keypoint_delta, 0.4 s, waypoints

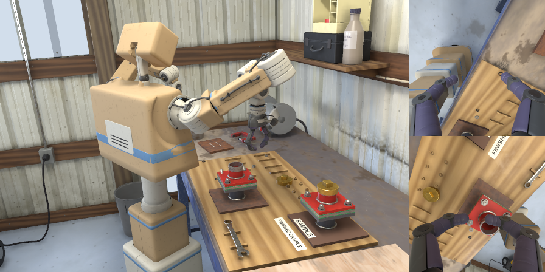R 176 499 1293, 0 100 0, -75 0 -66, 24, tips 0 -21 130, 0 20 130. L -174 553 1743, -1 100 0, 75 1 67, 76, tips 0 51 146, 0 -41 143. Base. Camera 740, -2 32 95, 100 7 0

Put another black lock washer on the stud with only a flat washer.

R500500500503500503497500497t500500500i500500500 L537541502481499482523500520t500486490i500517487 B500500500
